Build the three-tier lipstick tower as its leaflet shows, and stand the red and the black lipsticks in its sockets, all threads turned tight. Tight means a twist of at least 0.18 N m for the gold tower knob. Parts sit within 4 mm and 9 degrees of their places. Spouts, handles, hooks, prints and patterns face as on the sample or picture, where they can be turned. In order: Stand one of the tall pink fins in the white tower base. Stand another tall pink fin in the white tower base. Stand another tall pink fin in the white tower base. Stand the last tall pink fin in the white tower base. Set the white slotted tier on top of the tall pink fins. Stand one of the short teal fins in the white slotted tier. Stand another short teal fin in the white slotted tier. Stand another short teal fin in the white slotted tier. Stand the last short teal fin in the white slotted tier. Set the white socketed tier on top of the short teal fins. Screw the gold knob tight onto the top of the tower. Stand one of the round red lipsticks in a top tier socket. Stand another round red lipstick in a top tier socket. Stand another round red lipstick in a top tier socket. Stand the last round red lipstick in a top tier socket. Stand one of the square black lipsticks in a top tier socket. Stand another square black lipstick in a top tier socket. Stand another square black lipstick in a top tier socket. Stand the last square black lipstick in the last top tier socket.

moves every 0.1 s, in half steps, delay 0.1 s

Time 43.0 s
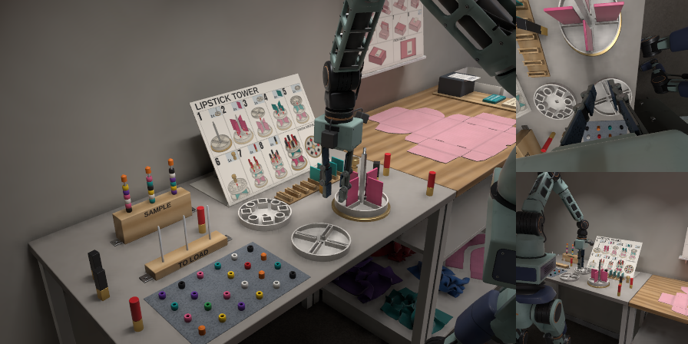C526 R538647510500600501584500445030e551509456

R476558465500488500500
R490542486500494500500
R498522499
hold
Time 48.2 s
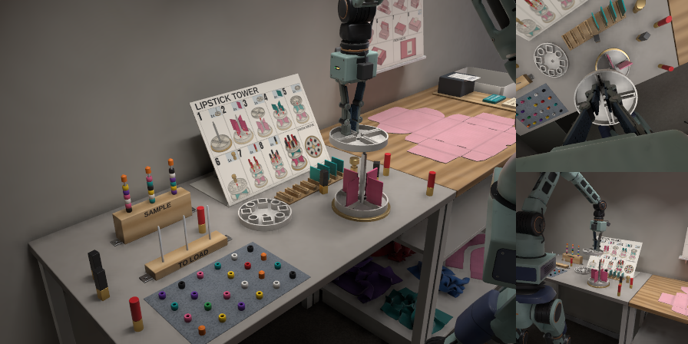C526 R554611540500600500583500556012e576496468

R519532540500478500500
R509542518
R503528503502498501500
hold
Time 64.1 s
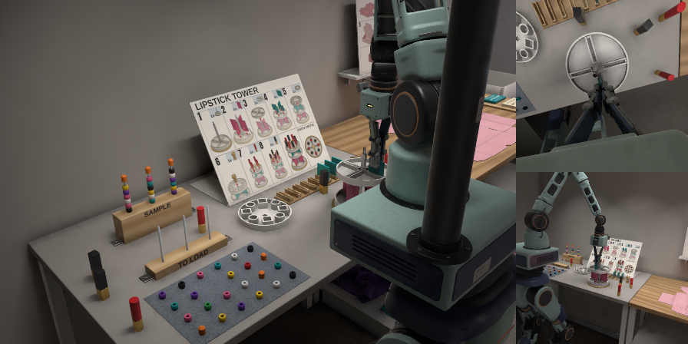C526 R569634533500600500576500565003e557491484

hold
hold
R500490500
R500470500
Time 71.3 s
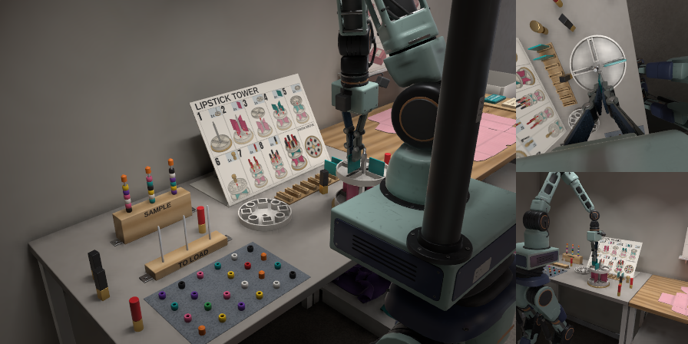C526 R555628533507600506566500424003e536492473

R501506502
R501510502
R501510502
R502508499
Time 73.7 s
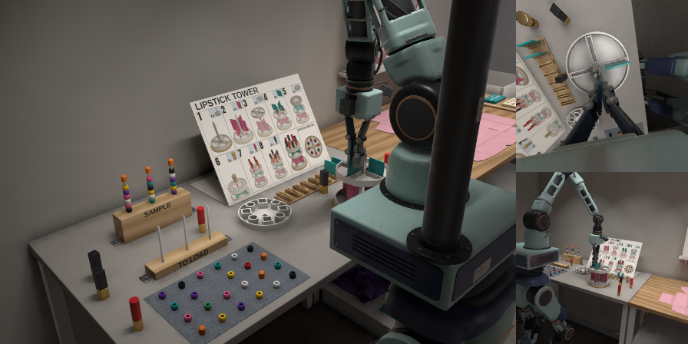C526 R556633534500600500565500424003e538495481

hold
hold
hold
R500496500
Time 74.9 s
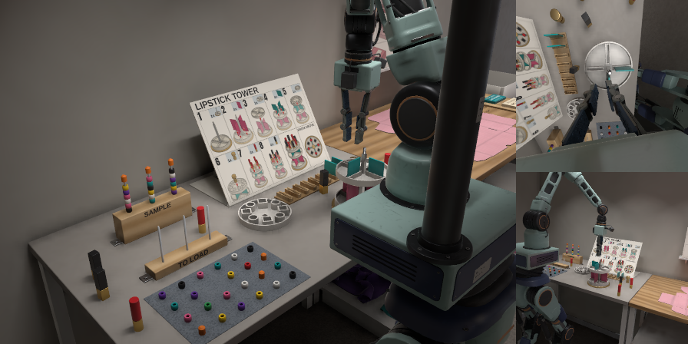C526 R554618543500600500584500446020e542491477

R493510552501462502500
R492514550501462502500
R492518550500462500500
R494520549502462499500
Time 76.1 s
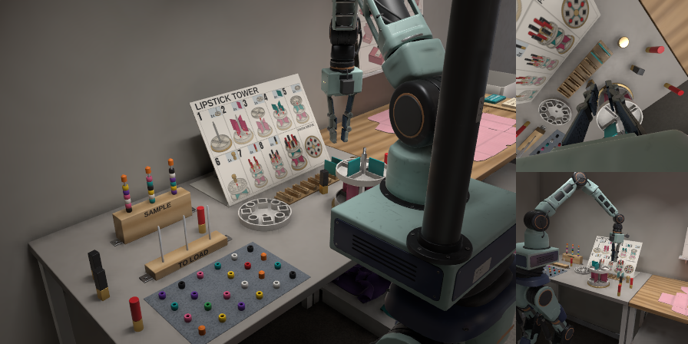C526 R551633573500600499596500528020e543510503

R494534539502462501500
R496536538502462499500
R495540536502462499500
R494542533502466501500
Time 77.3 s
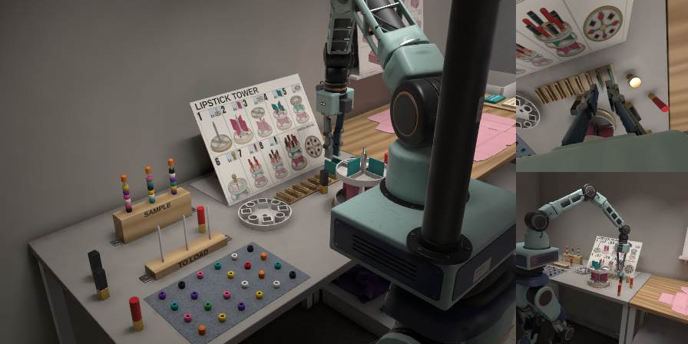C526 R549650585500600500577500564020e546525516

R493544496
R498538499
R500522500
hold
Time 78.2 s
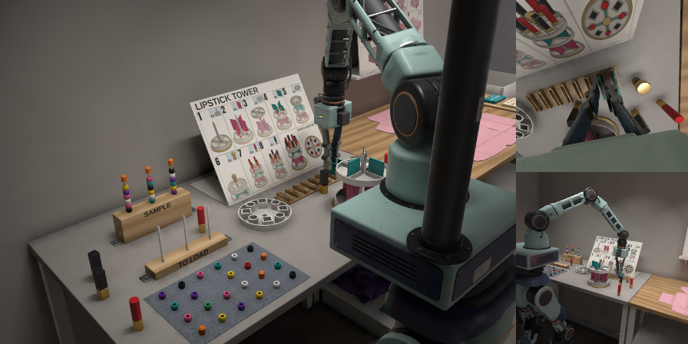C526 R548658585500600500577500564004e545529518

hold
hold
R500498500
R500482500e495492495
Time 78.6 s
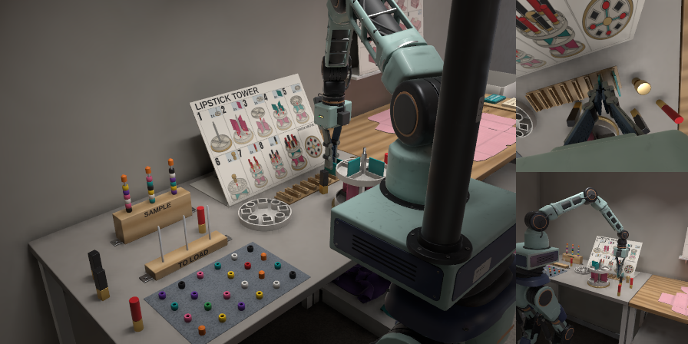C526 R548658585500600500576500565003e546529518

R500462500e494478487
R502436493e496460476
R506422482498500499500
R508414467495498497500
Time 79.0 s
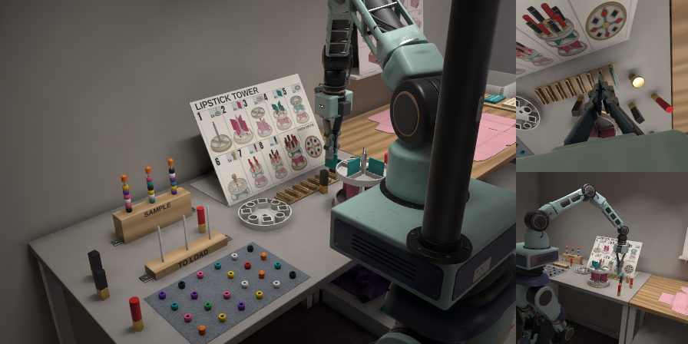C526 R549646583500600500577500564003e545521513

R512414451495498495500
R515420438495500495500
R518432429495500495500
R518444421
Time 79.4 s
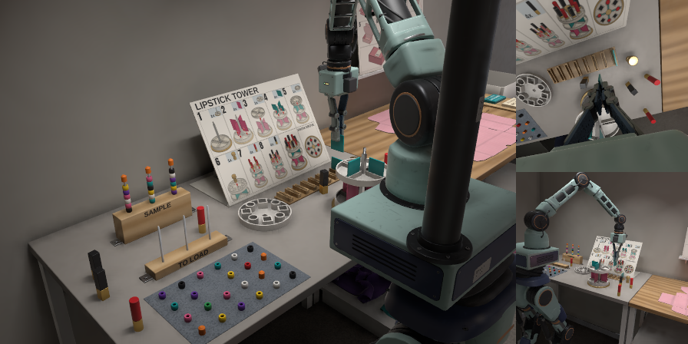C526 R552628570503600498576499565003e546506501

R520456412493498498500
R522478409493498496500
R521500416
R513524447495500497500
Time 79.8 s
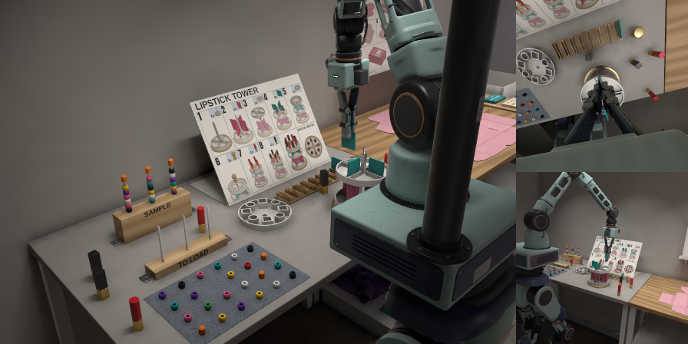C526 R556623552505600495576500566003e548496488

R506536478
R501530496
hold
hold
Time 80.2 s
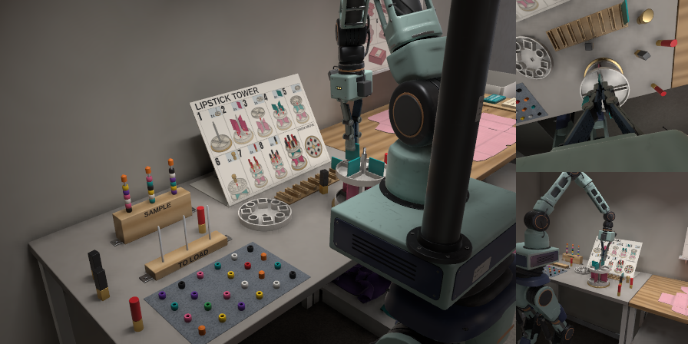C526 R556628549506600493576500565003e547497490

hold
hold
R500504500
R498508499
R498512499
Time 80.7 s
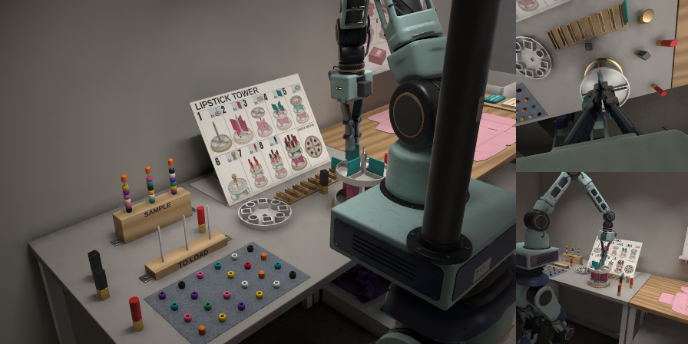C526 R556629549506600493576500565003e547497490

R499512498
R500510500
R498508501
R497504503
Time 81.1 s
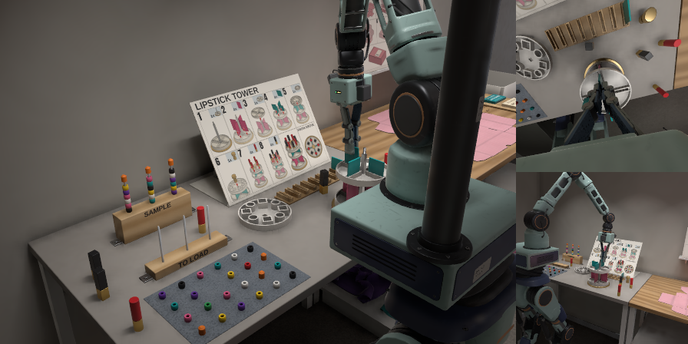C526 R556631548506600493576500565003e547498491

R499504502502500501500
R500504500505500505500
R503506497508500506500
R503506497508500506500
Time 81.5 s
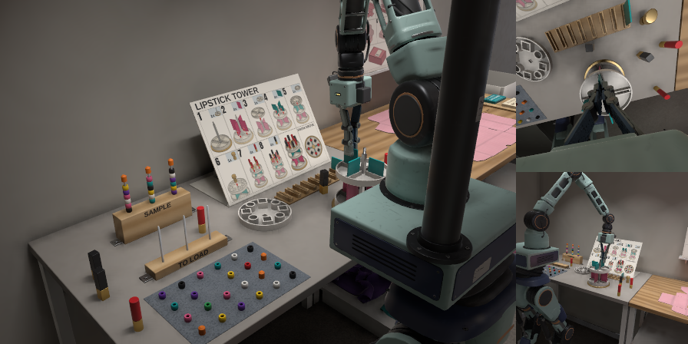C526 R556632548504600496576500565003e549497491

R503508497505500505500
R501508498503500503500
R501508498503500503500
R500508500
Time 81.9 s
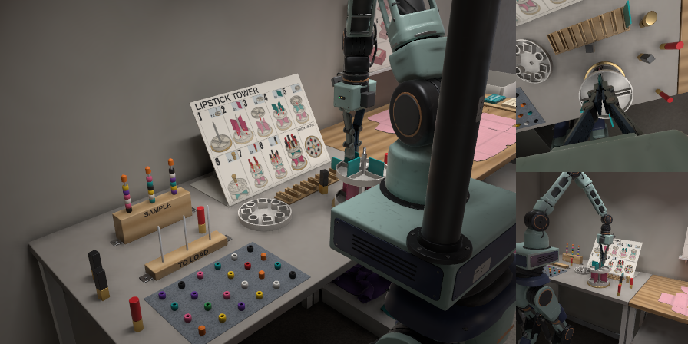C526 R556634548500600500576500566003e551496490

R500512500500500500500
hold
R500500500
hold
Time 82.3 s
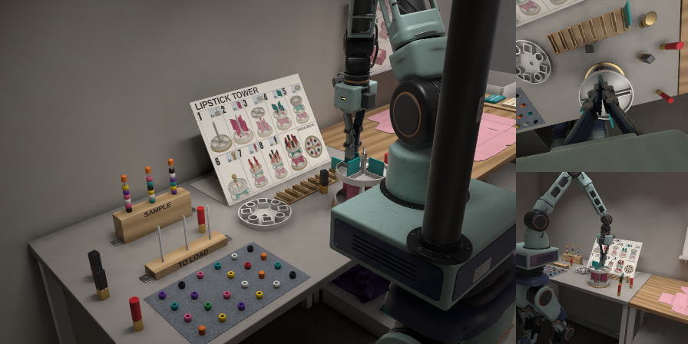C526 R556634548500600500576500565003e551496490

hold
hold
hold
hold
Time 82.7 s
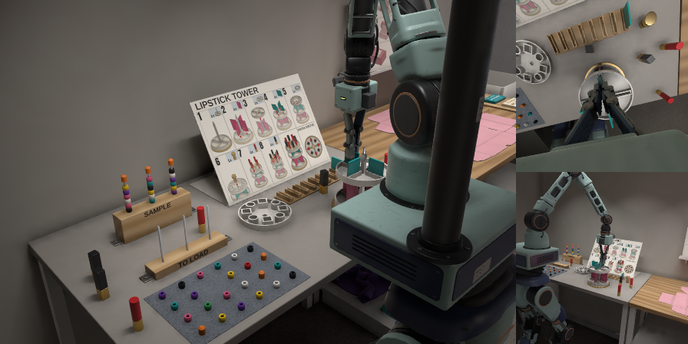C526 R556634548500600500576500565003e551496490

hold
hold
hold
R500502500500500500514
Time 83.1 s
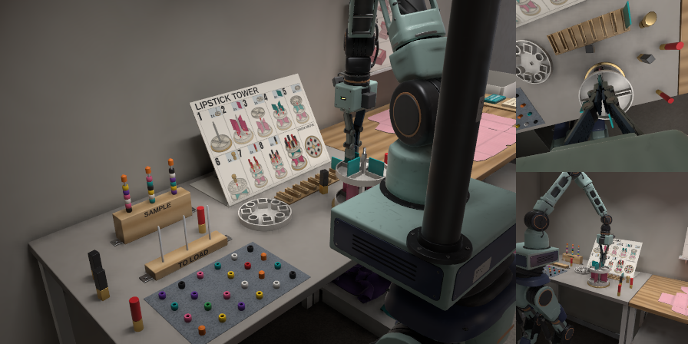C526 R556634548500600500576500566003e551496490

hold
hold
hold
hold
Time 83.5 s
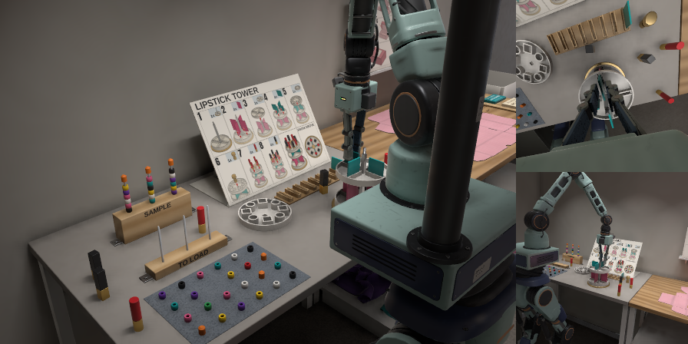C526 R556634548500600500576500566020e551496490

hold
R500492500
R500472500
R500456508
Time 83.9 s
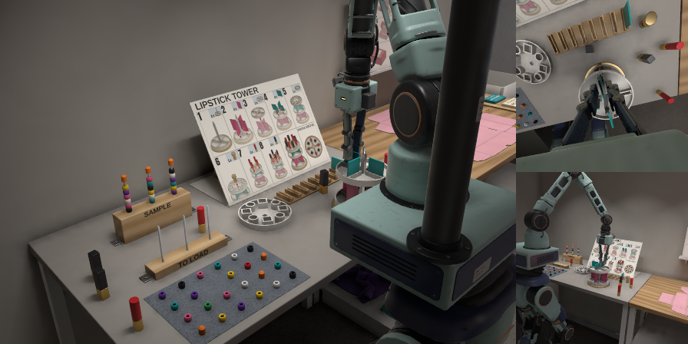C526 R556632548500600500576500565020e551495489

R500452531
R499462558
R496490580
R495516590
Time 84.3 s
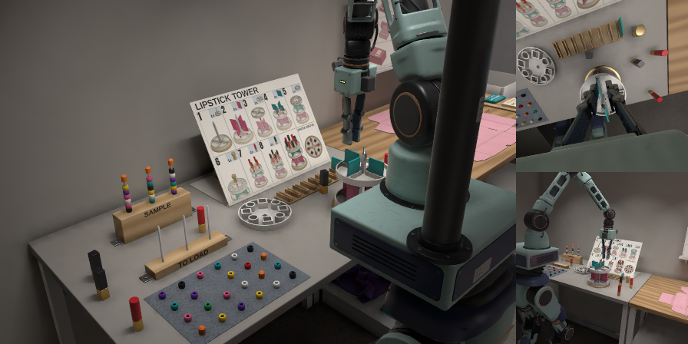C526 R556623557500600500576500565020e551497491

R495530597500502500500
R497538592
R496548588
R496558580
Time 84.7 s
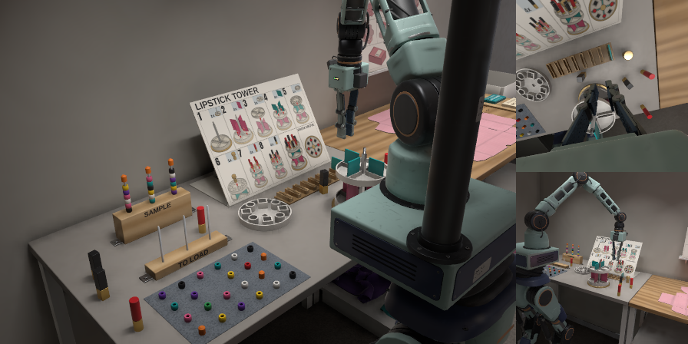C526 R556630577500600499576500565020e550511507

R496570569
R497572552
R499562529502502501500
R501544510
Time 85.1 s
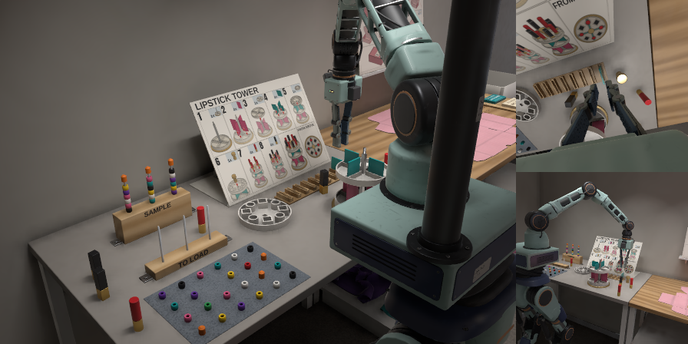C526 R555645590500600499576501565020e550526518

R501522502
R498506501502500499500
hold
hold
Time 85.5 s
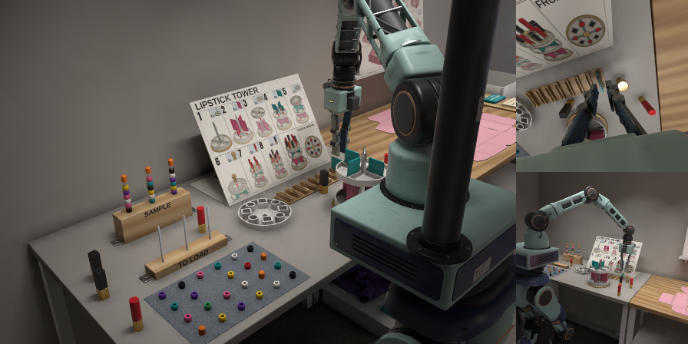C526 R555649591500600500577500564020e550528519

hold
hold
hold
hold
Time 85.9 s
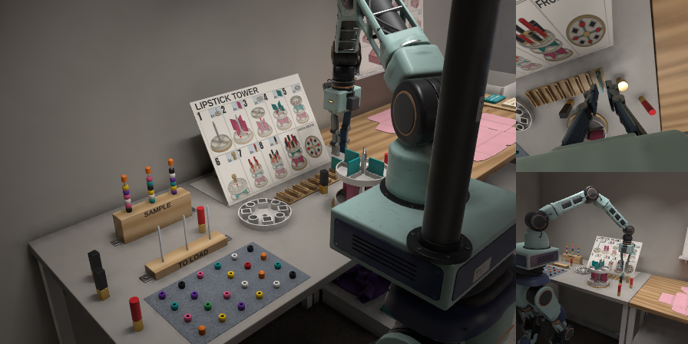C526 R555649591500600500577500564020e550528519

hold
hold
hold
R495516497
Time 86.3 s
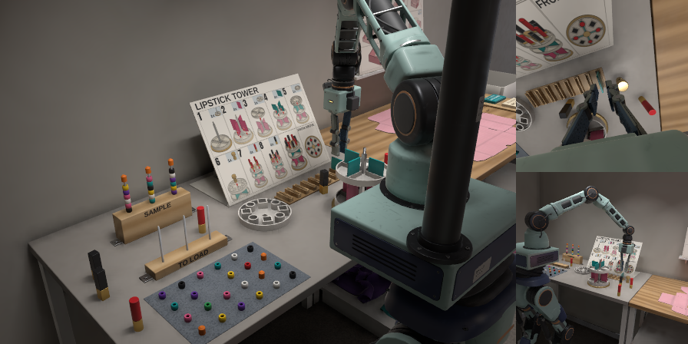C526 R555649591500600500577500564020e550528519

R493532496
R493542496
R498538499
R500524500
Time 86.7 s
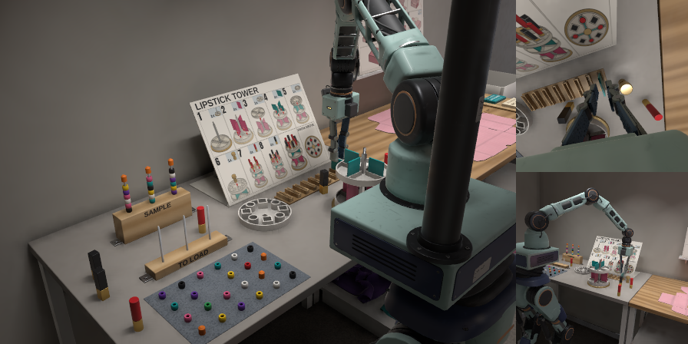C526 R554656590500600500577500564020e549532521

hold
R500500500
R500500500500500500480
hold
hold
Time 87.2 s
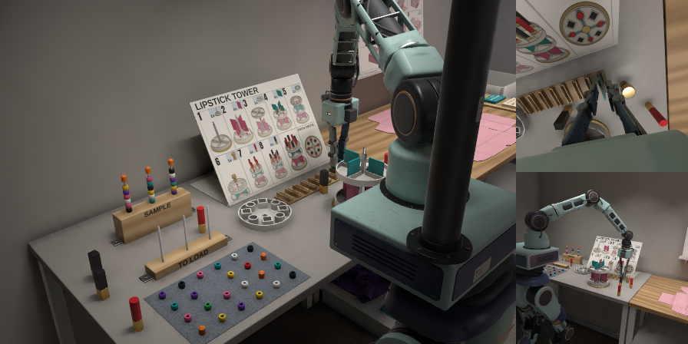C526 R554658590500600500577500564018e549533521

hold
hold
hold
R500496500
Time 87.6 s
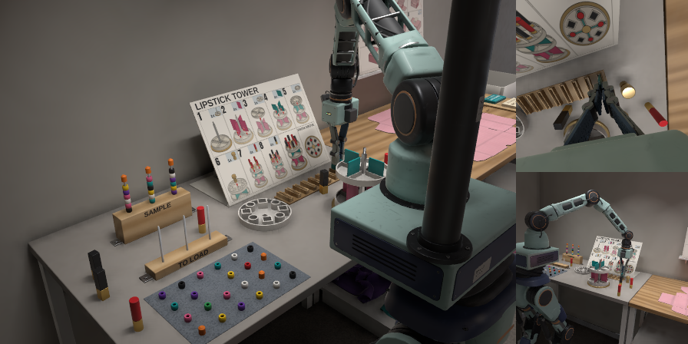C526 R554658590500600500576500565003e549533521

R500480500
R501460498500504500500
R503446495500516500500
R504446491498526499500
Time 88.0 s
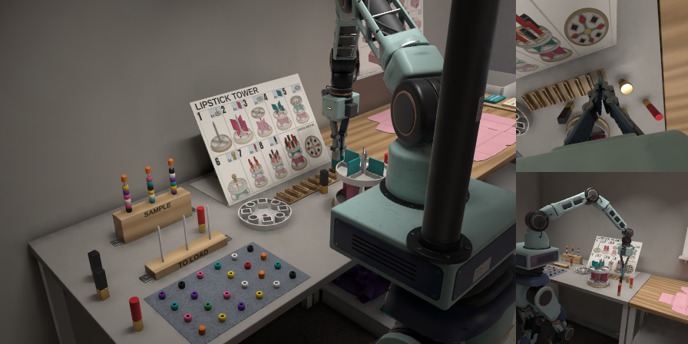C526 R554651589500600500579500561003e549528518

R505450486498532499500
R508454481498536499500
R510458477498538499500e484472477
R512462474496538499500
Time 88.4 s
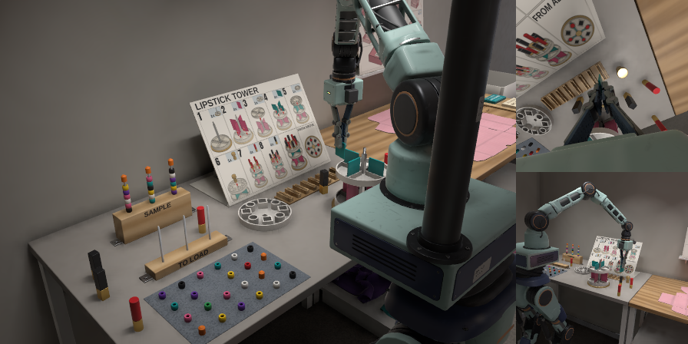C526 R556640586501600499592500538003e547521513

R511462470496538499500
R514464467498538499500
R514468465498538499500
R514470465496536499500
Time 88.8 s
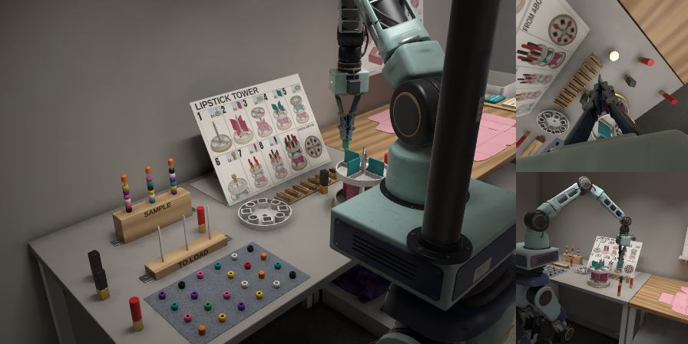C526 R559633579501600498599500510003e545514508

R515472463496538501500
R514474461496538501500
R516476460496536501500
R516478459496536499500
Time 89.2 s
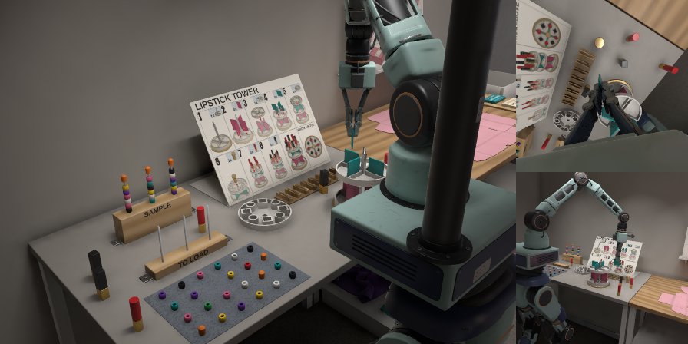C526 R562627570499600496598501482003e545508502

R516480459498538499500
R518482458498538501500
R518484458496536501500
R519488456496538501500
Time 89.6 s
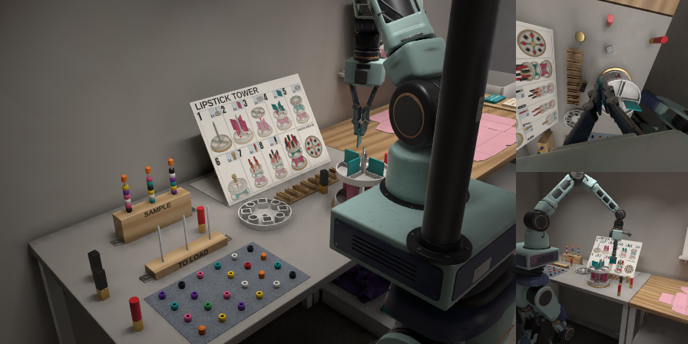C526 R565623561497600495589500455003e545502496

R517492454496538501500
R517494456496538501500
R520502458498538501500
R516514459498536501500
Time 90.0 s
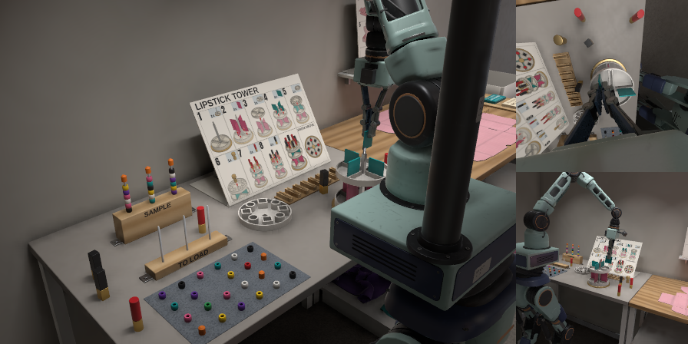C526 R569622551494600495572500431003e546498490

R511528470498520501500
R505538486498506501500
R501528498
R502510499
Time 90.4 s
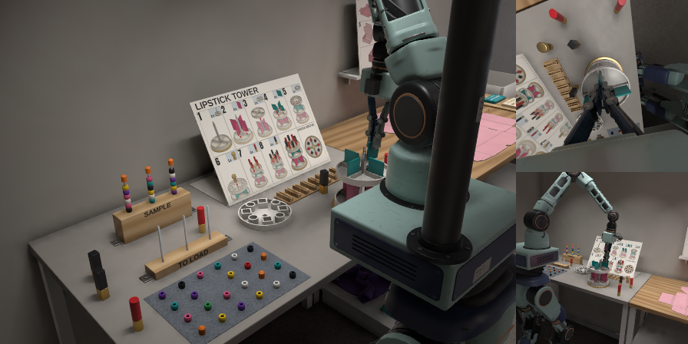C526 R571628547494600494566500424003e547499492

hold
R500500500
hold
R500506500
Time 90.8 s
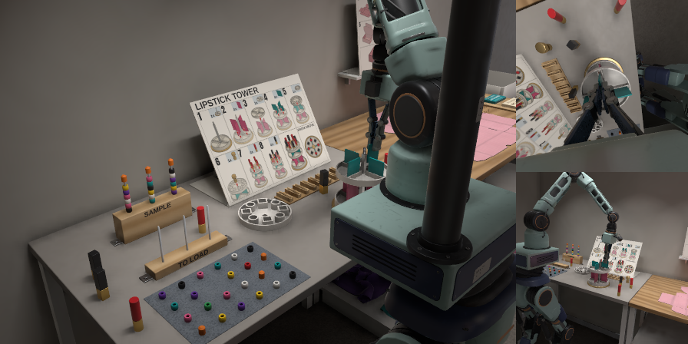C526 R571628547493600494566500425003e547499492

R501510498
R501512498e493506506
R500510500
R500508500
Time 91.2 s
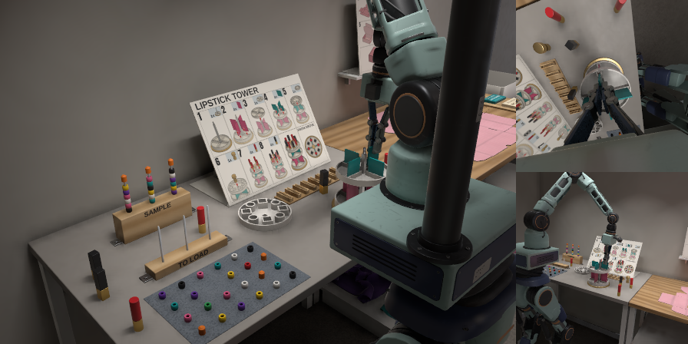C526 R571630547493600494566500425003e546500494

R502508501
R503506503
R503504503502500499500
R499504498505500497500
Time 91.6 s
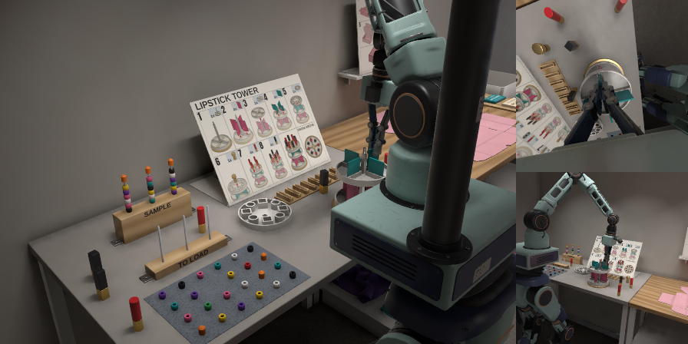C526 R571632548494600495566500425003e546501495

R497506495506500492500
R495508497506500492500
R497508497506500492500
R498506499
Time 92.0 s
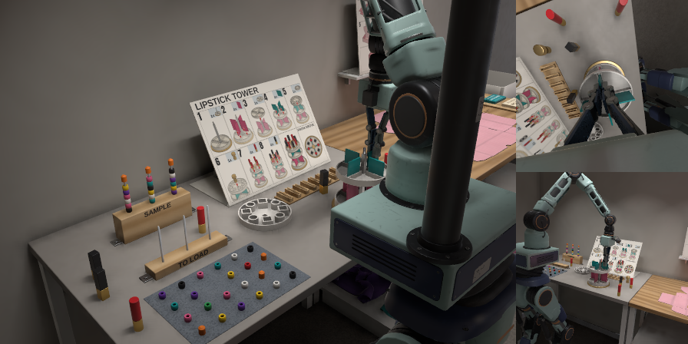C526 R571633547499600499566500425003e543500492

R498508499501500498500
R498512501
R499514498
R500500500500500500500
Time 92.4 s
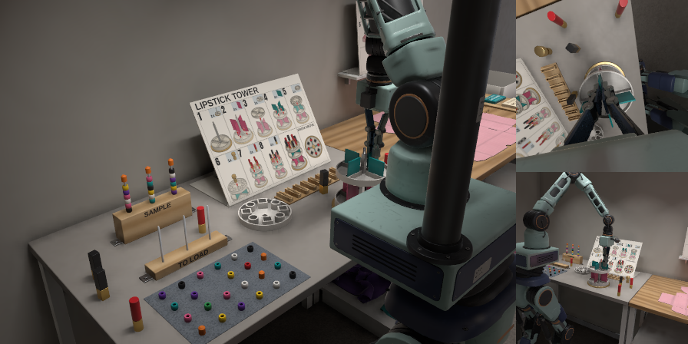C526 R570633547500600500566500425003e543500492

hold
hold
hold
hold
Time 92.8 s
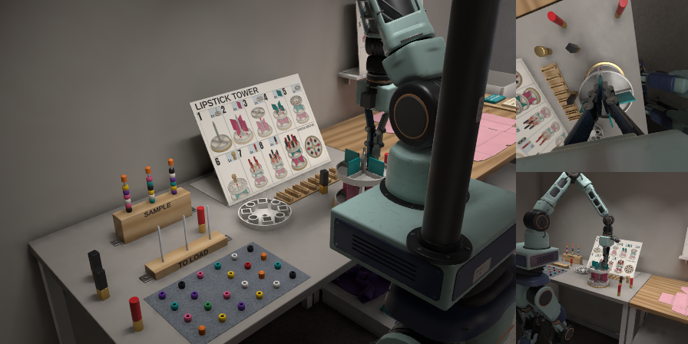C526 R570633547501600501566500425003e543500491

hold
hold
hold
hold
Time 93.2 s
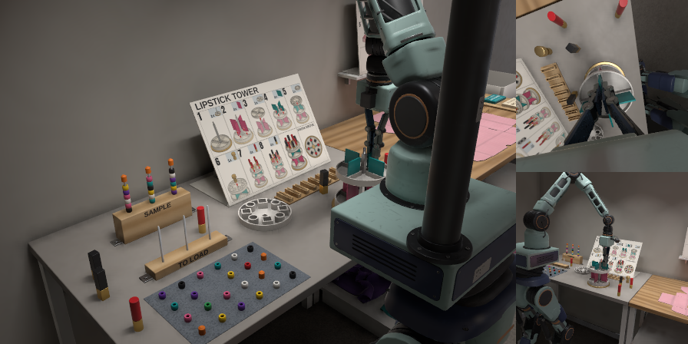C526 R570633547501600501566500425003e543500492

R499502498500500500514
hold
hold
hold
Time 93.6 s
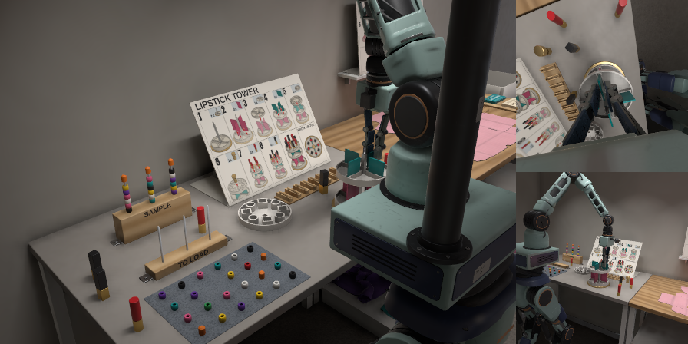C526 R570634546501600501566500425020e543500491

R500494500
R500474500
R496452499499498502500
R473438493498490501500
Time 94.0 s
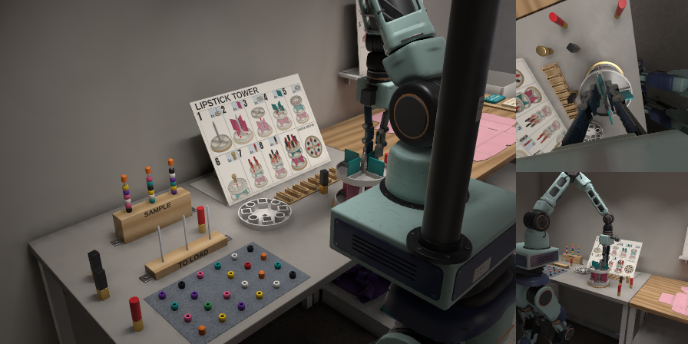C526 R570628546500600500566500425020e543497488

R449438487500480500500
R422460479500470500500
R409486477500464500532
R403508476499462498500
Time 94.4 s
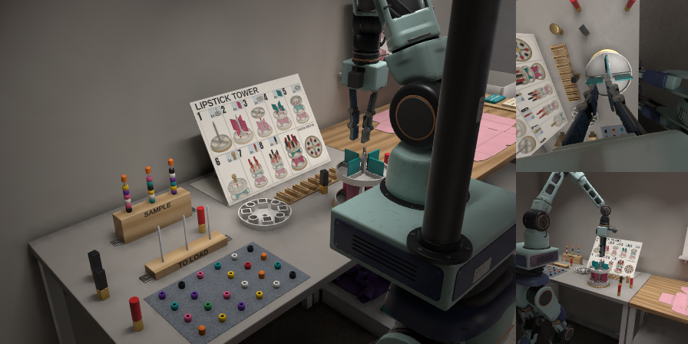C526 R555619543500600501580500440020e541491477

R400518475500462500500
R405528476498462501500
R405538478498462501500
R412548480501462502500
